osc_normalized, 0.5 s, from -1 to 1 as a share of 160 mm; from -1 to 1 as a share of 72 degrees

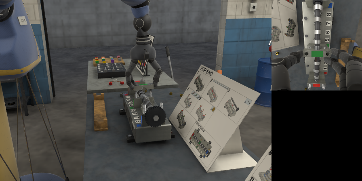R 709 -293 196, 1 0 -100, -100 -1 -1, 74, tips 0 -53 177, 15 53 178, -15 34 177. Base. Camera 561 -1335 513, 10 94 -31, 99 -11 -2

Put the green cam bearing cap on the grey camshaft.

[0.003, -0.001, -0.080, 0.000, 0.000, 0.000, 0.21, 0.000, -0.006, 0.000, 0.000, 0.000, 0.000, 0.000, -0.002, 0.000, 0.000, 0.000, 0.000]
